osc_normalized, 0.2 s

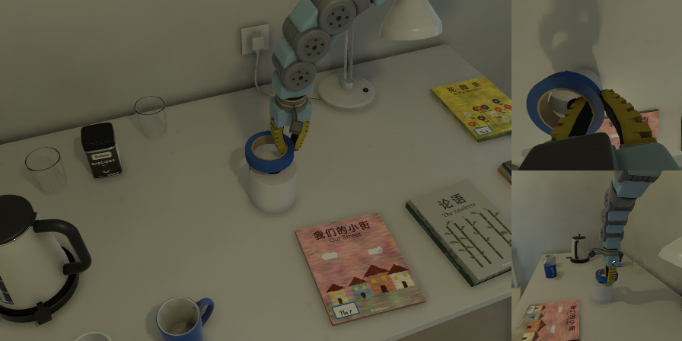R 714 -101 129, 0 -1 -100, -92 38 0, 12. Base. Camera 1353 496 942, -47 -52 -71, -74 67 0

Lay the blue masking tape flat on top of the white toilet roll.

[0.035, 0.094, -0.056, 0.003, -0.001, 0.007, 0.87, 0.000, 0.000, 0.000]
